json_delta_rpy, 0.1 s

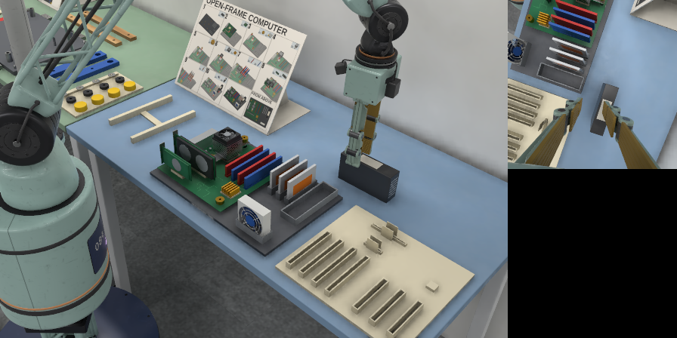R 777 100 911, -3 -1 -100, 55 84 -3, 54. Base. Camera 521 -1058 1744, 0 79 -61, 100 0 1

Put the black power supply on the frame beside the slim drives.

{"arm": {"position": {"x": 7.1, "y": 4.9, "z": -0.1}, "rotation": {"roll": 0.0, "pitch": 0.1, "yaw": -2.4}}}
